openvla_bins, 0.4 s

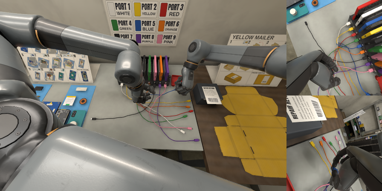R 188 -33 599, -45 38 81, 15 92 -36, 0, tips 17 34 107, 25 57 109, 6 45 64, -14 42 57. L 32 -8 500, 74 16 65, 63 -48 -60, 16, tips 17 -30 124, 25 -63 124, 6 -63 124, -13 -40 67. Base. Head 18 58. Camera 577, 0 -54 -84

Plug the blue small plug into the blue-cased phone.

113 134 107 154 73 85 0 128 128 128 128 128 128 128 128 128 128 128 128 128 128 128 128 128 128 44 128 128 128 128 128 128 128 128 128 128 128 128 128 128 128 128 128
